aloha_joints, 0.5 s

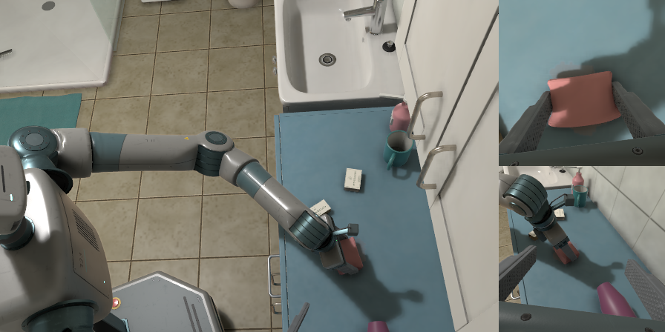R joints 24 38 20 126 79 -96 170, 567 -334 1114, 62 59 -51, 68 -73 -2, 128. L joints 65 -2 -74 73 -141 85 60, 712 -133 863, 42 -6 -91, -17 -99 -1, 84. Torso joints 732. Camera 419 -507 2156, 10 50 -86, 93 -35 -9
[1.127, -0.039, -1.292, 1.281, -2.468, 1.485, 1.045, 0.66, 0.424, 0.659, 0.350, 2.201, 1.384, -1.675, 2.963, 1.00, 0.732]

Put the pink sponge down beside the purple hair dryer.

[1.203, -0.187, -1.264, 0.842, -2.426, 1.276, 0.846, 0.65, 0.425, 0.658, 0.349, 2.201, 1.384, -1.675, 2.963, 1.00, 0.732]
